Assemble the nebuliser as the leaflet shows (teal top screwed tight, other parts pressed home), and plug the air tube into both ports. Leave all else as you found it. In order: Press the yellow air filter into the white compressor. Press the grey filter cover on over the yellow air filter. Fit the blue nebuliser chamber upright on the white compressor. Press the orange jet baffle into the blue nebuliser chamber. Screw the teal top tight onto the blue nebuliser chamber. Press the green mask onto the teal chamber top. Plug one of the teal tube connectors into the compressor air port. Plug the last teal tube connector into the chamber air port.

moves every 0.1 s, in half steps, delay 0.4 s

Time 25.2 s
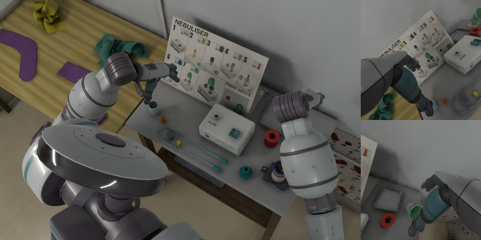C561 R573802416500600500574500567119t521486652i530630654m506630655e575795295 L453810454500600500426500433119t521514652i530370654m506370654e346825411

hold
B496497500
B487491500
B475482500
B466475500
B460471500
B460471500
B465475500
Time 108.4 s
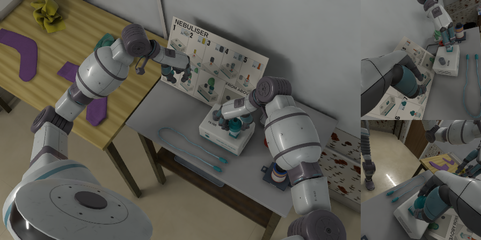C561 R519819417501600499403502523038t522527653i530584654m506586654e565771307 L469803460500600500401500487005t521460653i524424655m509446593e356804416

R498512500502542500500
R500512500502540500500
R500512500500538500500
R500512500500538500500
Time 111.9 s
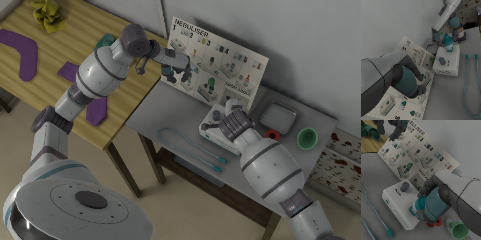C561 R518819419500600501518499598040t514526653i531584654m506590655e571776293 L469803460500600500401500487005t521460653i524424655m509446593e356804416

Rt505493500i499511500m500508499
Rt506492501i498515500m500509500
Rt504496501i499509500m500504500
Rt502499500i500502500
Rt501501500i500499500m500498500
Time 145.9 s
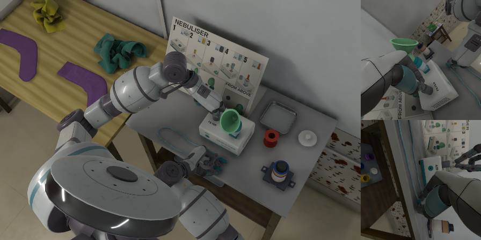C561 R501856392570571488523494597001t520543652i524574653m509554582e531839288 L501821433519598511419508558000t521450653i526433655m509446585e374817419

Ri501496499
hold
R500498500
R500488500
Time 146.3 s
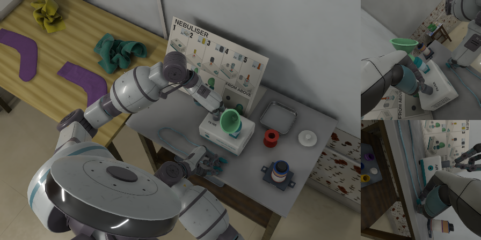C561 R502856392570571488523493597002t520543652i524575654m509555579e531839288 L501821433519598511419508558000t521450652i526433655m509446585e374817419

R500476502500496500500t501503500i500497500
R497462508500486500500t501501500i500499500m500499502
R495456514498476500500t501500500m500499504
R493452517498470500500t501502500i500498500m500499505e541474511
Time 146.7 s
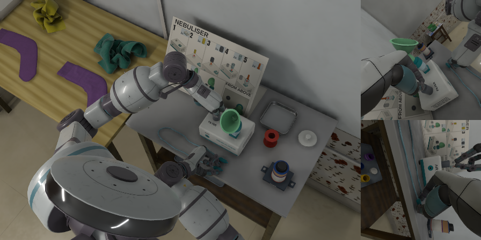C561 R502856392570571488523493597002t520543652i524574654m509556579e531839288 L501821433518598511419508558000t521450652i526433655m509446585e374817419

R492450519498464500500
R492448521498462500500t500504499
R492450521498462502500i500496499
R492452521498462502500t501504499m500500499
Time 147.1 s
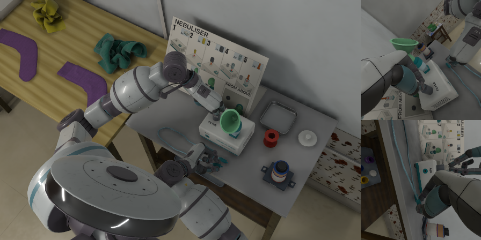C561 R501849393571571494514494599002t521542652i524575655m509555581e535837289 L501821433519598511419509558000t521450652i526433655m509446585e374817419

R492456525498464500500t501504499i501495498m500501498
R490464531498464500500t501505498i501494498m500501497e545462514 Lt500497499
R487474535498462502500i501495499m500501497e545460514
R487486541498462502500t501506499e543460511 Li500503500
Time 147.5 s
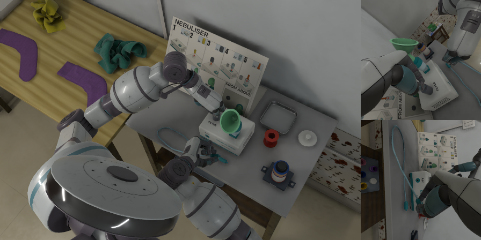C561 R499839398570571512487496599001t521543652i524575655m509554584e544831291 L501821433519598511419509558000t521450652i526433655m509446585e374817419

R484494547498462502500t501506499m500500498
R484498551498462500500
R484502553498462500500t501507498i500494498
R484502553498460500500
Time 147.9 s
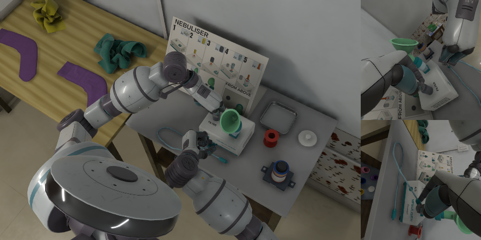C561 R496831405565571529462497592001t521543652i524574655m509556581e553824294 L501821433519598511419509558000t521450652i526433655m509446585e374817419

R486502551498462502500
R488500547498466502500
R489502539500470502500
R494510526500480500500
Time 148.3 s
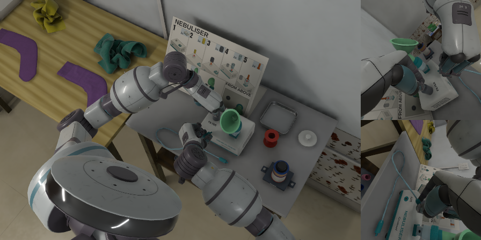C561 R492830416556571544439499579000t520544652i524574655m509556579e560816298 L501821433518598511419508558000t521450652i525434656m509446585e374817419

R497516514500490500500
R500512504t502505499i501495499
Rt502503500i500497500m500500502
R500502500500500502500i500498500m500499504
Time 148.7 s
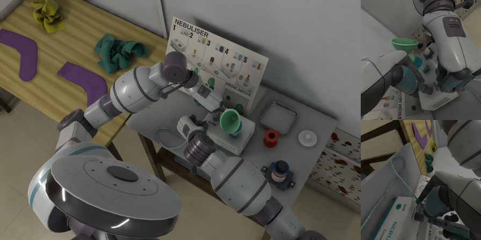C561 R489830426544571555421500562000t520544652i524573655m509556579e565807303 L501821433518598511419508558000t521450652i525434656m509446585e374817419

Rm500499504
Rt501503499m500499503
hold
R500502502
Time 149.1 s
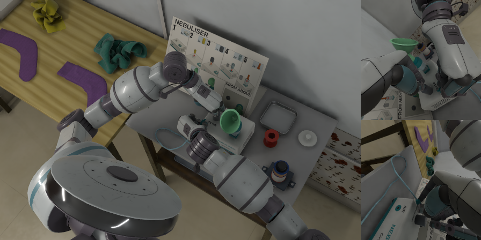C561 R488832428541571557419501558001t520544653i524574655m509556579e566806303 L501821433518598511419508558000t521450652i525434656m509446585e374817419

R497506508t501504499i501496499m500500501
R497510510
R498512506
R500514502
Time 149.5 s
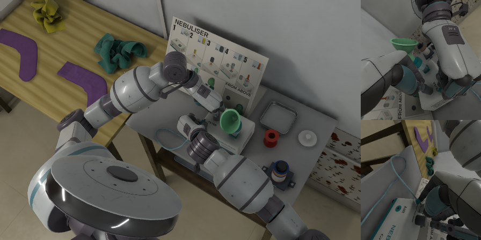C561 R488832428541571557419500558000t520543653i524574655m509554584e566807303 L501821433519598511419508558000t521450652i525434656m509446585e374817419

R500514500
R498516500
R498518500e500500500
R500518500
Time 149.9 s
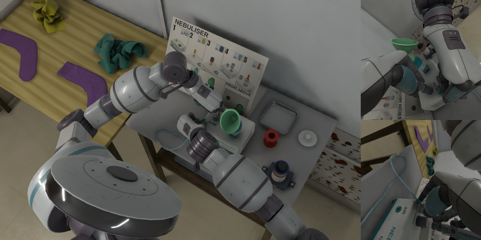C561 R488834430541571557419500558000t520543653i524574655m509554584e565807303 L501821433518598511419508558000t521450652i525434656m509446585e374817419

R500514500t506504500m500500501 Lt501497499
hold
hold
hold
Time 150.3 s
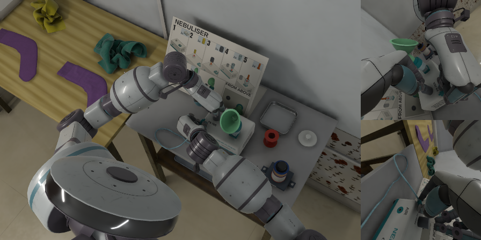C561 R488835430541571557419500558000t517543653i524574655m509554584e565808303 L501821433518598511419508558000t521450652i525434656m509446585e374817419

Rt509509498i500494498
R502510502t511520494i503483494
R500502502498500502500t512532488i505472488m500500499
R498492500t513537484i507466484m500500497
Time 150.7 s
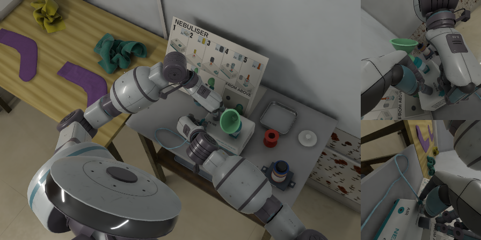C561 R488836429541571557419500558000t515543653i524573655m509554585e565808303 L501821433518598511419508558000t521451652i525434655m509446585e374817419

R496482498i505465483m500500496
R493474491t512533486i504467485m500500496 L498500498
R474486468t513527489i504474489m500500496 L493506489
R456502444502500502500t512520493i502481493m500500496 L485514481i501502499
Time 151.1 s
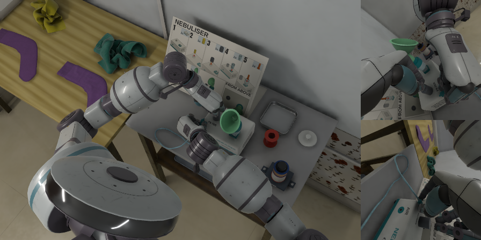C561 R488836429541571557419500558000t516546652i526573655m509554585e565807303 L501821433518598511419508558000t521451652i525434655m509446585e374817419

R452512440t512518494i501482494m500501498 L484522479
R460510447502502502500t511517495i500483494m500502499 L485524481
R463512453t509519493i502481493 L487526485
R469516456500500502500t506518494i502483494 L489528487t500498499
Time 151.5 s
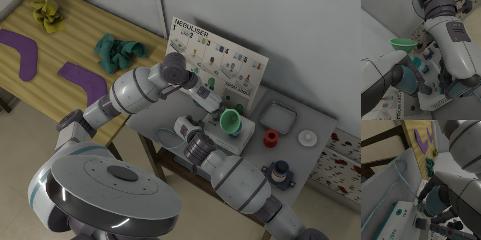C561 R484833425540572557418500558000t517546652i527573655m509554579e565807303 L500822432518598511419508558000t521451652i525434655m509446585e373817418

R495524460502500504500t503519493m500500501e503514456 L495528492
R525536466502500504500 L496528496
R553544494502500504500t503521493i503482494 L500518498
R564546523502500504500t503519494i503484495
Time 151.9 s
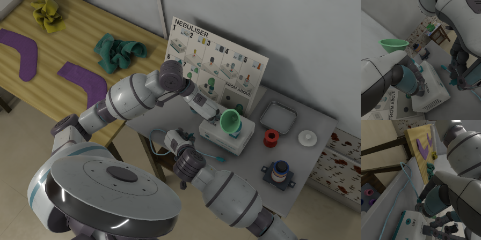C561 R476835414539572557419498559001t524544653i524573655m509556578e561815297 L497827428519598511419509558000t521450652i526434655m509446585e369818414

R558538533t502521493i503482494
R538526523502500502500t502519493i502483494
R517510511t503520493i503481493
Rt503518494i503483494
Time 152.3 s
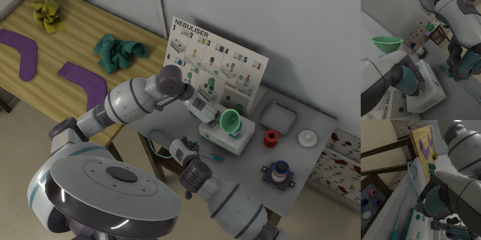C561 R482842410538572558419495559001t524544653i524573655m509556578e563816287 L496831427519598511419509558000t521451652i526434655m509446585e366819412

hold
Rt502519493
hold
hold
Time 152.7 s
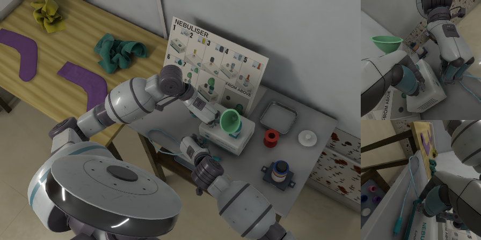C561 R489847414537572559419493559001t523544653i524573655m509556578e566815284 L496832427519598511419509558000t521451652i526434655m509446585e366819412

hold
hold
Lt501497500
hold
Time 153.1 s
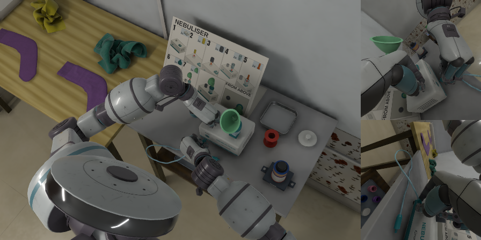C561 R489847414537572559419493559001t523544653i524573655m509556579e566815284 L496832427519598511419509558000t521451652i526434655m509446585e366819412

Li500502499
Lt500497499
Rt502519494
hold
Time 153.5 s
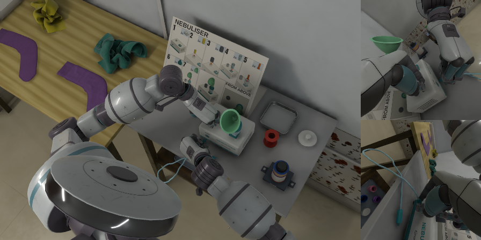C561 R489847414537572559419493559001t523544653i524573655m509556579e566815284 L496832427519598511419509558000t521450652i526434655m509446585e366819412

hold
hold
hold
hold
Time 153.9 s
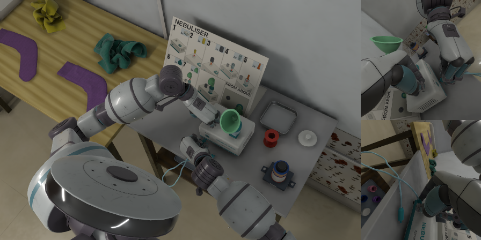C561 R489847414537572559419493559001t522544653i524573655m509556579e566815284 L496832427519598511419509558000t521450652i526433655m509446585e366819412

hold
hold
hold
hold
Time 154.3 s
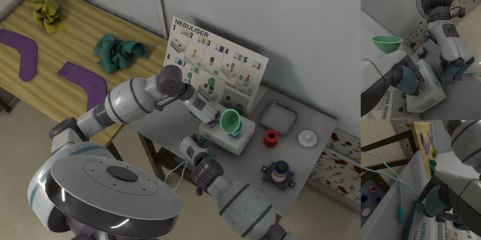C561 R489847414537572559419493559001t521544653i524573655m509556579e566815284 L496832427519598511419509558000t521450652i526433655m509446585e366819412

hold
hold
hold
hold
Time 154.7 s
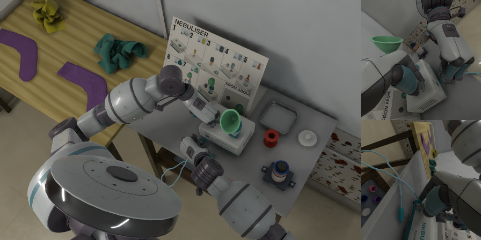C561 R489847414537572559419493559001t521544653i524573655m509556579e566815284 L496832427519598511419509558000t521450652i526433655m509446585e366819412

Lt500498499
hold
hold
hold
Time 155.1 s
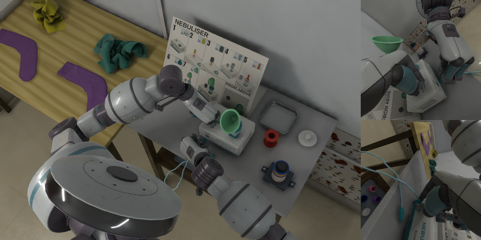C561 R489847414537572559419493559001t521544653i524573655m509556579e566815284 L496832427519598511419509558000t521450652i526433655m509446585e366819412

Rt502519493
hold
hold
hold
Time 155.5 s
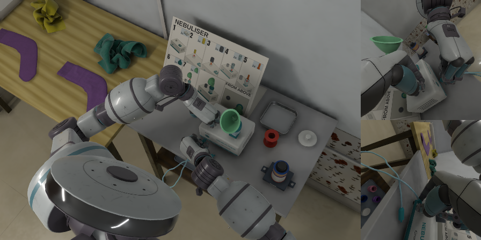C561 R489847414537572559419493559001t521544653i524573655m509556579e566815284 L496832427519598511419509558000t521450652i526433655m509446585e366819412

hold
R502500500500496500500 L500506500
R502500500500492500500 L500510500
R504502500498490500500
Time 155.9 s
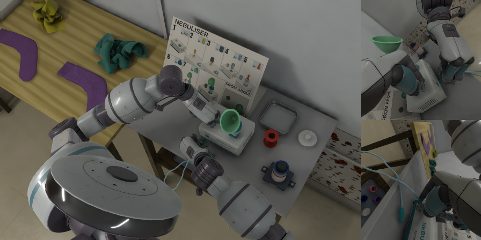C561 R489847414537572559419493559000t520544653i524573655m509556579e566815284 L496832427519598511419509558000t521450652i526433655m509446585e366819412

R504502502498488502500
R504502502498488502500
R506502502498488502500t505520493i503482493
R506500504t504519494i502484494
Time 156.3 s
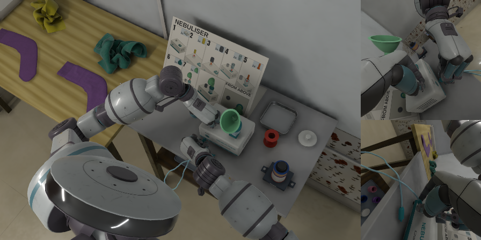C561 R489847414535572560417493556000t520544653i524573655m509556579e567813284 L496833427519598511419509558000t521450652i526433655m509446585e366820411

R506498506500496500500t505520493i503482494
Rt505519494i503484495
R502500502
hold
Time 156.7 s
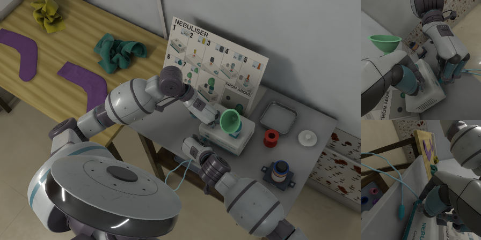C561 R490847415529573562413493549000t520544653i524573655m509556579e572808285 L496833427519598511419509558000t521450652i526433655m509446585e366820411

R500500500
L500502500
R502500502 L498508500
R504498506 L498516498
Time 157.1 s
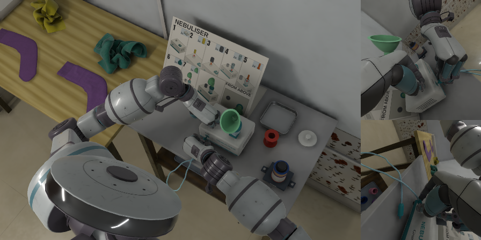C561 R490847416529573562412493548000t520544653i525574655m509556579e573806286 L496833427519598511419509558000t521450652i526433655m509446585e366820411

R507498509 L498522498500498500500
R507500511500502500500 L498528498t502485495i502515494m500500501
R509502513 L498536498500500502500t504472489i505528487m500499499
R509502515 L496544498t506466484i507536482m500499497
Rt505520493i502481493 L496544498m500500496
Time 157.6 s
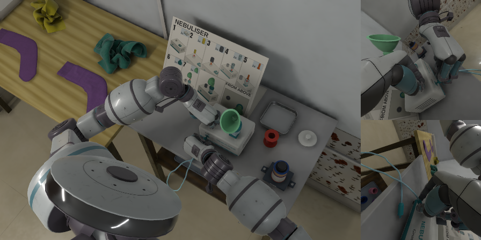C561 R490847416529573562413493548000t520544653i525574655m509556579e573806286 L496834427519598511419509558000t521450652i526434655m509446585e366820411

Rt505523491i503478491 Lt507467484m500500496
R503502508t505527490i503474490 Lm500499497
Rt504521492i502481493m500500499 Lm500499498
Rt505520493i503482494 Li507535481
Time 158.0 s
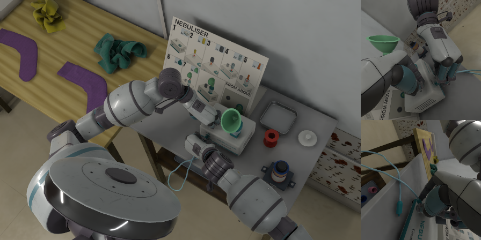C561 R492847417529573562413493549000t521544653i525574655m509556579e573805287 L497834427521597512419510558000t519447651i525435655m509445584e365820410

Rt505524491i504479492 Lm500500499
Rt505525491i504477492 Lt508469485i508534482
Rt504518494i502484495 Lt507476489i506527487m500499497
Lt506483492i505521491m500499497
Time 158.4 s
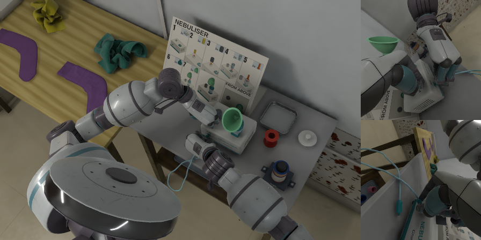C561 R492847418529573562413493549000t521544653i524573655m509556578e573805287 L497834427521597512419511557000t518446651i525435655m509444580e365820410

Rm500500501 Lt505490495i504513495m500499497
R502500500i503483494 Lt504497498i503505498m500499497
R500500496 Lt503502500i502499500m500500499
R500500496 L494546496t502502500m500501504
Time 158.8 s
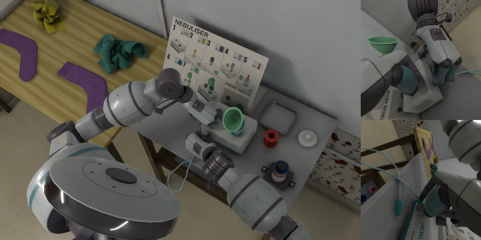C561 R492847418529573562413493549000t520544653i524573655m509556578e573805287 L497834427522597512419511557000t517446651i525435655m509444578e365821409

R504498500 Lm500502507
R510498507 Li501500501m500502507
R511500511 Lm500501505
R509502515 Lm500500503
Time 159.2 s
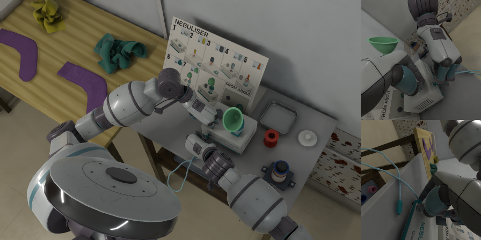C561 R492847418529573562413493549000t520544653i524573655m509556578e573805287 L497834427522597512419511557000t519449651i526434655m509443574e365821409

R509502515 Lt502491497i502507497m500500503
R509502515t504522492i503480493 Lt505478492i505521490
Rt504526490i504476491 Lt506466485i507533482m500500499
Rt504529488i504473489 Lt507467485i508533482m500500496
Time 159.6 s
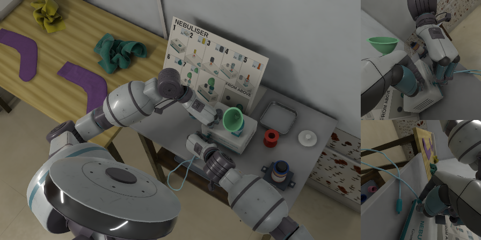C561 R493847418529573562413493549000t521544653i524573655m509556578e574805287 L497834427522597512419511557000t519451651i525435655m509445582e364820409

Rt505532486i505470487
Rt506536483i507465484 Lt509469486i508533482m500500497
Rt506537483i507465483 Li507534482m500499497
Rt505536483
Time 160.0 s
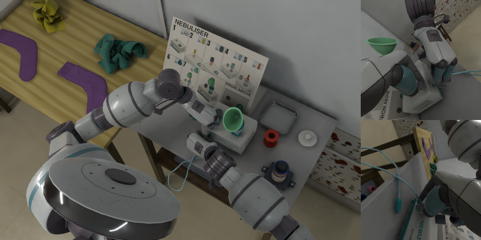C561 R493846419529573562413493549000t522544653i525573655m509556579e574804287 L496834426521597512419511558000t517447650i525436654m509445585e364821409

R509502511e506492504 Lt508473487i507530484m500499497
R511502515e506490506 L498544500t507479491i506524489m500499497
R515502519e505490508 L496544498t506487494i505517493m500499497
R516502521 L496542498t505494497i504509497m500499497
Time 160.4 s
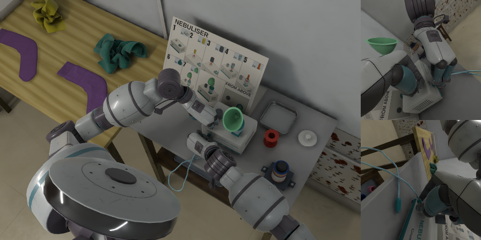C561 R493846419529573562413493549000t522545653i524573655m509556579e574804288 L496834426521597512419511558000t516445650i525436654m509445580e365820409

R514504521 Lt503501500i501502500m500499497
R518504525t504534485i507463482 L490542493t501505501i496498501m500500502
R520504528 Lt502503500m500502506
R524504530 Li500497501m500502508
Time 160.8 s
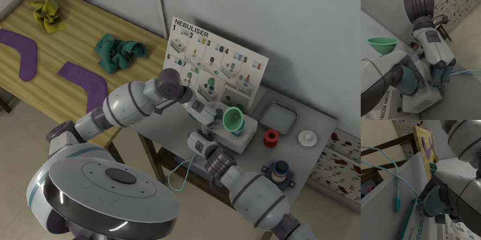C561 R494846420529573562413493549000t522545653i524573655m509556579e574803289 L496834426521597512419511557000t517446651i527436655m509443576e364820409

R524504530 L496538494m500502506
L497538492m500501504
Lm500500503
hold
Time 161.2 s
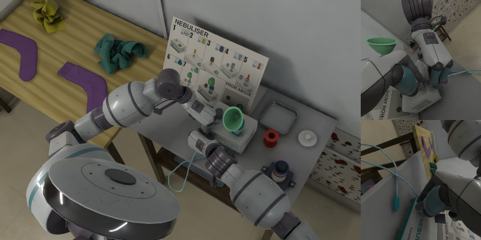C561 R494846421529573562413493549000t524545653i524573655m509556579e575802290 L496834426521597512419510558000t517450651i527436655m509444577e364820410

Lt504485495i503513494
Lt506472489i506526487m500500499
R517504517 L497534492t507467485i507533481m500500497e503510490
R511502511 L498528500t508469486i507532482m500500496
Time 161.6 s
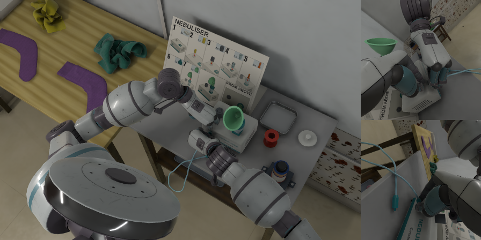C561 R495846422528573562413493548000t525545653i525573655m509556579e575802290 L496834427521597512419510558000t518451650i526436655m509446584e364820410

R504500504500500500500 L502518504i508533482
R498500498498500500500t502532487i506467485 L502508506t510471487m500499497
R498500496t501515495i502484495 L500500504
R498498496t502500500i501500500 L500492504t510472487i508532483m500499498
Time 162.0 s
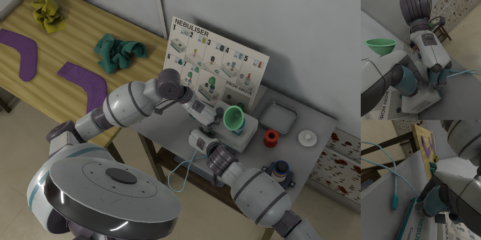C561 R495846422528573562413493548000t524545653i525573655m509556579e575802290 L496834427521597513419510558000t515445649i525436654m509445583e365821409

L500490500t509479491i507525488m500499497
R498500498t502500500i500501500 Lt508486494i504519492m500499497
Lt506493497i504511496m500499497
R498502498t501499499i500501499 Lt505501499i503504499m500499497
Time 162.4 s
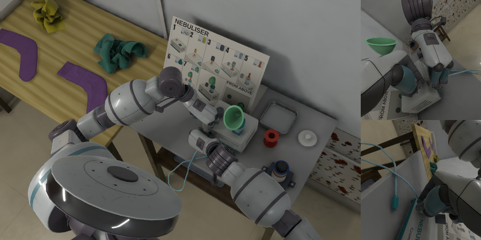C561 R495846422529574561413494549000t522544653i524573655m509556579e575802290 L497834427519598511419509558000t515443649i525436654m509444579e366820411

Rt500495499i499505499m500499502 Lt504505501i502499501m500500499
Rt499491499i499508499m500501505 Lt503505501i500498501m500502504
Rt498493500i499506500m500499505 Lm500502507
Ri499502500m500499509 Lt502500500i501502500m500502507
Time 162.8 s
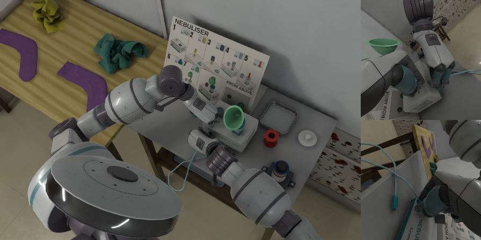C561 R495846421529574561413494548003t523542654i524575656m509556579e575802290 L497832427519598512419508558000t515445650i525436655m509443576e366820412

Rt499500500i500499500 Lt503485494i503517493m500501505
Rm499501504 Lt504472487i505529485m500500502
Rt499501500m499500503 Lt504473488m500499497
Rm500500503 Lt504484493i500517492m500500496
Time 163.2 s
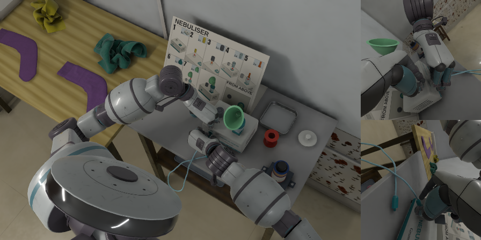C561 R495846421529574561413494548014t523535653i523582654m509556583e575802290 L496832427519598512419508558000t519450650i528433656m509445579e366820412

Lt507491497i505509497m500500496
Rm500500502 Lt506498499i504502500m500499497
Lt505506502i503496502m500499497
R500502500 Lt503507502i499494502m500499499
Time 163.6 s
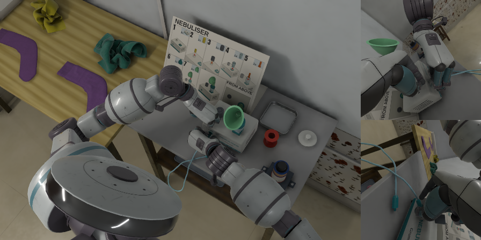C561 R495846421529574561413494548013t522535653i523582655m508555590e575802290 L496832427518598512419508558000t513444648i526440653m509445582e366820412

Lm500501503
L500500500t501501500i499500500m500501506
R498502500 Lt503485495i502515494m500501506
Lt505472488i504528485m500500503
